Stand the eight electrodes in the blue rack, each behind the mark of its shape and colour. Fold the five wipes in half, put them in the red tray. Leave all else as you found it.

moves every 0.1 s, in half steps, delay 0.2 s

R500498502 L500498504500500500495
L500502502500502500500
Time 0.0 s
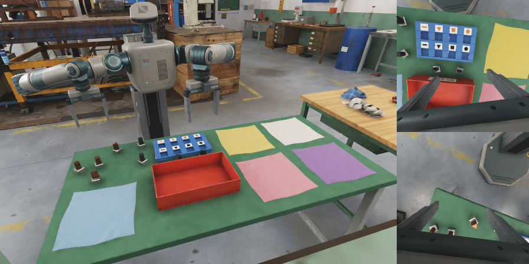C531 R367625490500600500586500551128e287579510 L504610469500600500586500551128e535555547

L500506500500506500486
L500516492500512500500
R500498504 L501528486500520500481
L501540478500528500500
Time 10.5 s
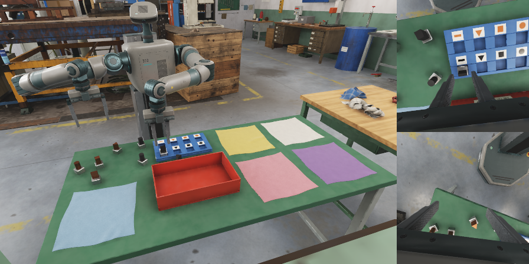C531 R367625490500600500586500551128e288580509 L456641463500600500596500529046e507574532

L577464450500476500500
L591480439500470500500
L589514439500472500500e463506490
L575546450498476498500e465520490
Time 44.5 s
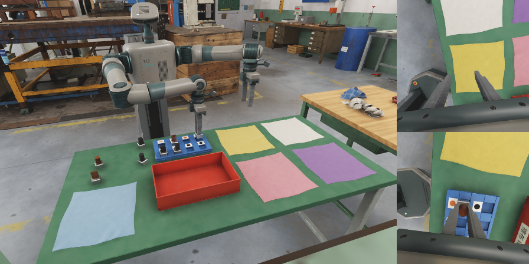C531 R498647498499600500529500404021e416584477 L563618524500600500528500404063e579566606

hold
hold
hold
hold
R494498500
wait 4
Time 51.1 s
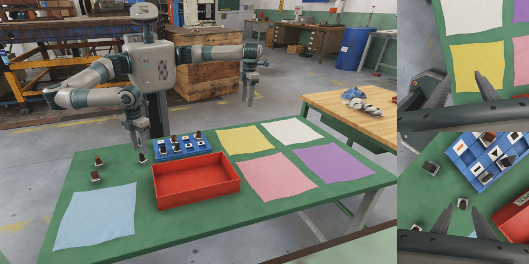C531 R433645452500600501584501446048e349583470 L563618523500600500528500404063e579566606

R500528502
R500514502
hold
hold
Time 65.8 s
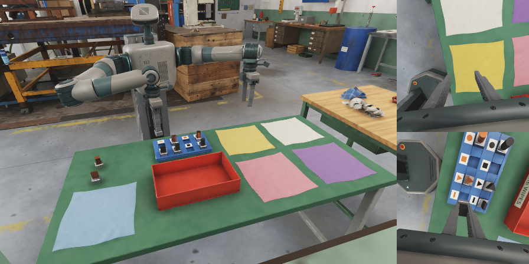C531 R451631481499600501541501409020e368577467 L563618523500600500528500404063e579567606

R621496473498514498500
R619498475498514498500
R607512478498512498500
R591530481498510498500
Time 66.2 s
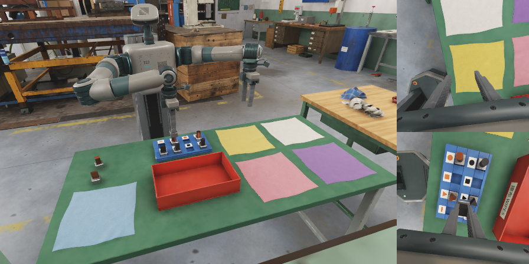C531 R470631477499600501534501406020e387576468 L563618523500600500528500404063e579567606

R559552487
R530564492
R510564497
R500556498
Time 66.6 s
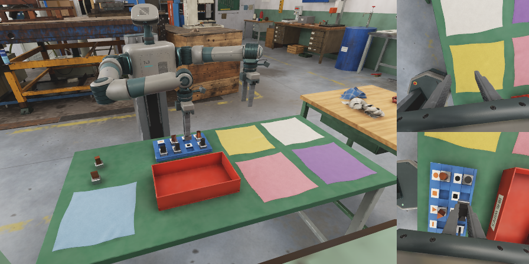C531 R486634474499600500529500404020e402577471 L563618524500600500528500404063e579567606

R498540500
R496528500
hold
hold
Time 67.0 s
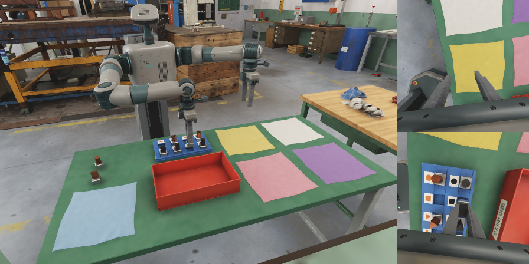C531 R488645473500600500528500404020e402583471 L563618523500600500528500404063e579567606

hold
hold
R498498502
hold
hold
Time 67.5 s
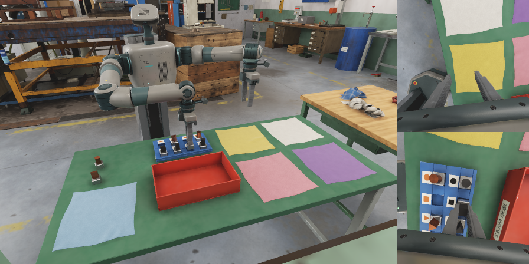C531 R488646473500600500528500404020e402584471 L563618524500600500528500404063e579567606

R496500506
R496502506500498500500
R496506506
R496508502
R498510502
R498512502
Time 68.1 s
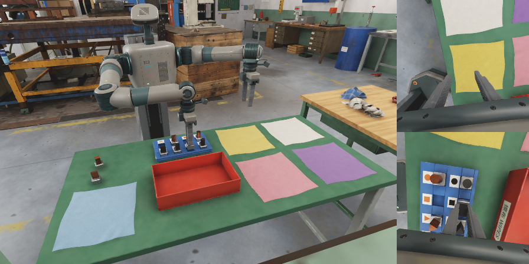C531 R488647474500600500529500404020e402584471 L563618524500600500528500404063e579567606

R498512502
R498512500
R496512500
R496516500
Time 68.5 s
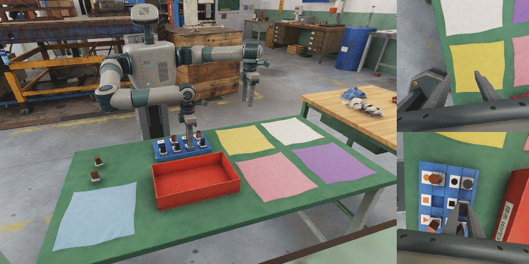C531 R488649474500600500529500404020e402585472 L563618524500600500528500404063e579567606

R498520502
R498514502
R498514502
R498498500
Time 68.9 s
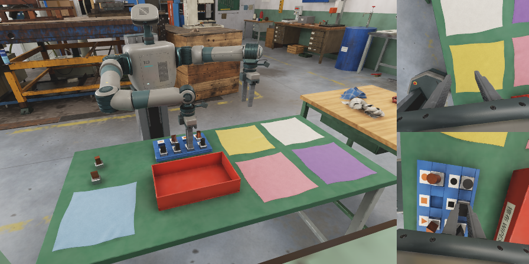C531 R488651474500600500529500404020e402586472 L563618523500600500528500404063e579567606

hold
hold
hold
R496498502
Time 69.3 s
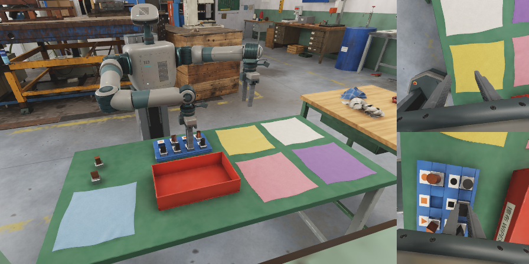C531 R488651474500600500529500404020e402586472 L563618524500600500528500404063e579567606

hold
R496498502500500500524
hold
hold
R498490502
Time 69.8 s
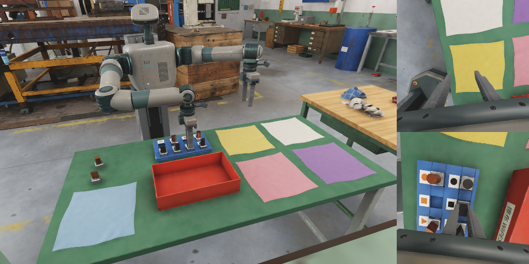C531 R488651474500600500529500404021e402586472 L563618524500600500528500404063e579567606

R498478502
R498458500
R498442500
R498440500
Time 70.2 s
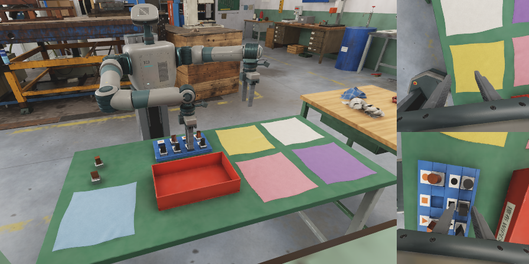C531 R488650474500600500529500404044e402586472 L563618524500600500528500404063e579567606

R498450502
R498468502
hold
hold
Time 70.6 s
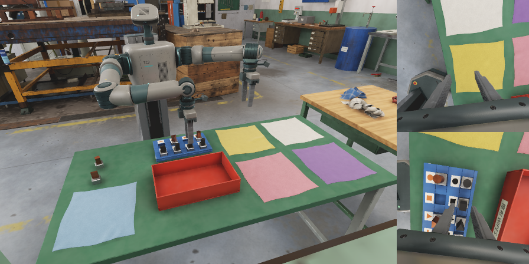C531 R488642474500600500529500404044e402581471 L563618524500600500528500404063e579567606

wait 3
R496498500
hold
hold
R486496499
R474492495500498500500
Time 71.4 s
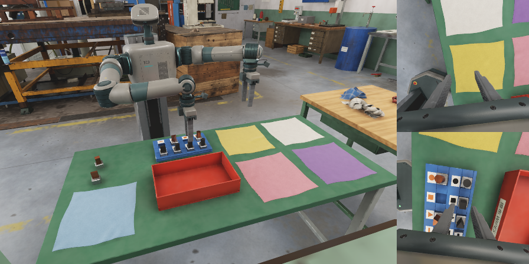C531 R488640474500600500529500404044e402580471 L563618524500600500528500404063e579567606

R449484489
R427478482500496500503
R405472477500494500500
R388468474500492500500
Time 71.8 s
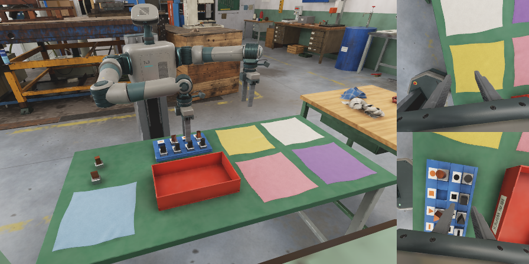C531 R482638472500600500530500405046e397579470 L563618524499600500528500404063e579567606

R378468471500492500500
R372472469500492500500
R370482469502490500500
R368490469502490500500
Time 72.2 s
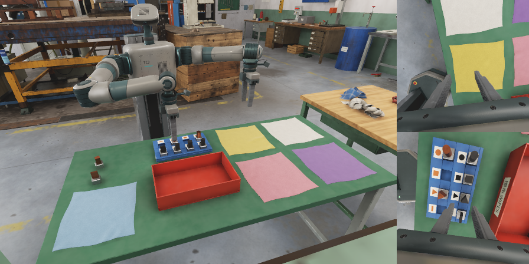C531 R466634468500600499534499406047e384578468 L563618524500600500528500404063e579567606

R368496469502490500500
R368498469500492502500
R370500471500492502500
R370500471500492502500
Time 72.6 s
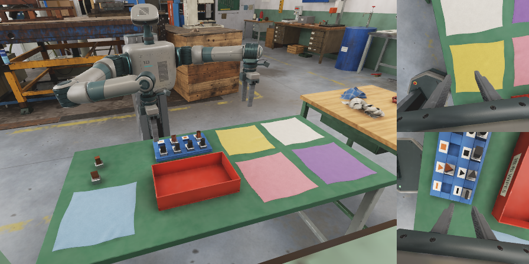C531 R446633463501600500539500408047e363578467 L563618523500600500528500404063e579567606

R370502471500492502500
R368502469500490500500
R368502469500490500500e392494538
R370500469500490500500
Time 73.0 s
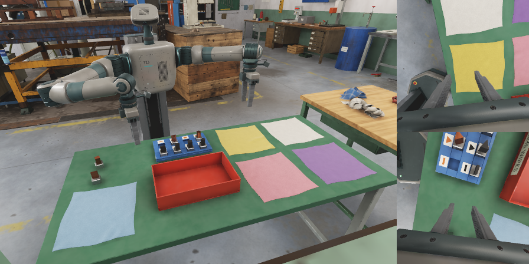C531 R426633458500600500543500410047e344578471 L563618523500600500528500404063e579567606

R370500469500492500500
R370500469500492500500
R370502471500492502500
R374510471500492502500
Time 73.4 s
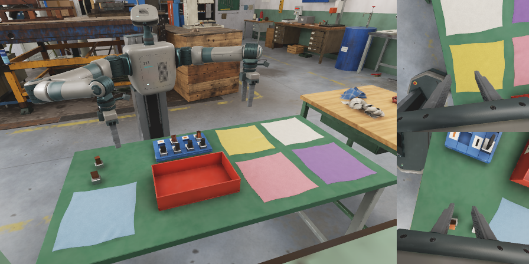C531 R405634452501600500548500412047e326578478 L563618523500600500528500404063e579568606

R397536478500492502500
R425562484
R456580493
R480582497e490518509
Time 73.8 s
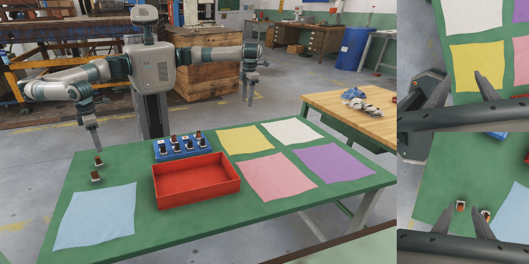C531 R387637448501600500551500414047e312578486 L563617523500600500528500404063e579568606

R492572500
R498558502
R500542502
R500528502
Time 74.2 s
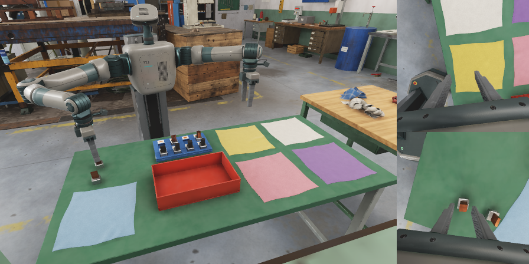C531 R383649447500600501552500415047e308581489 L563618523500600500528500404063e579567606

R500514502
hold
hold
hold
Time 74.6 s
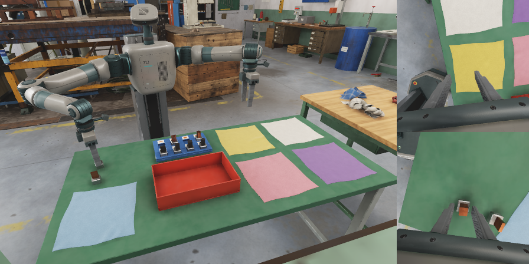C531 R383654447500600500552500415047e308583489 L563618523500600500528500404063e579567606

R500498502500500500460
R500498502500500500460
R500498502500500500460
R500498502
hold
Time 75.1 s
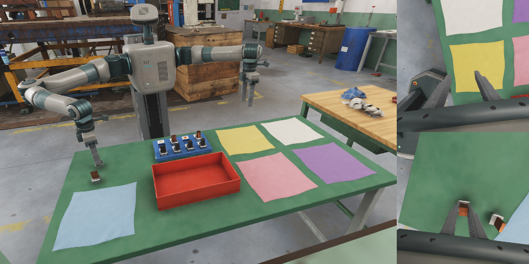C531 R383654447500600500552500415020e308583489 L563618523500600500528500404063e579567606

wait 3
R502498502
hold
hold
R502488502
R502474502
R502448502
R500424504
R504398504
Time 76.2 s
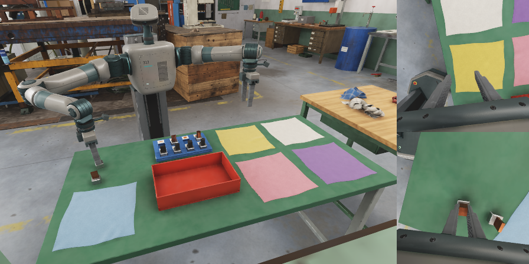C531 R383653447500600500552500415020e309583489 L563618523500600500528500404063e579567606

R512388507
R541402520500502500500
R572430534500506500500
R597462547500508500500e567486454
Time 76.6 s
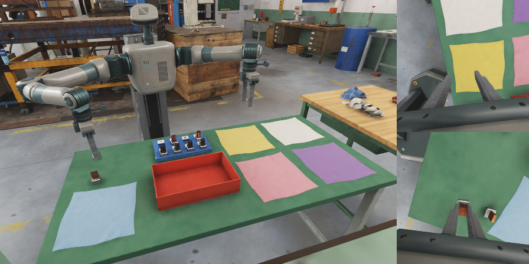C531 R383640447500600500552500415020e309579488 L563618523500600500528500404063e579567606

R611480552500508500500
R615490556500508500500
R617494557500508500500
R619494555500508500500
